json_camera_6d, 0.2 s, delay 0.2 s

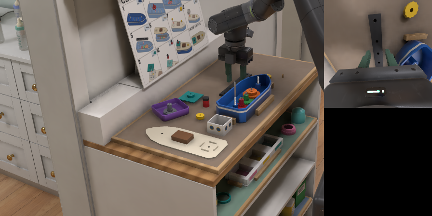R 259 -99 1887, 8 88 46, 82 21 -53, 42. Base. Camera 857, -8 -88 -47
{"arm": {"position": [0.259, -0.099, 1.887], "rotation": [0.567, -0.424, 0.706, 0.819, 0.206, -0.535], "gripper": 0.042}, "base": [0.000, 0.000, 0.000]}

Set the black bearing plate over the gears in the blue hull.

{"arm": {"position": [0.260, -0.090, 1.892], "rotation": [0.575, -0.423, 0.701, 0.815, 0.216, -0.538], "gripper": 0.042}, "base": [0.000, 0.000, 0.000]}
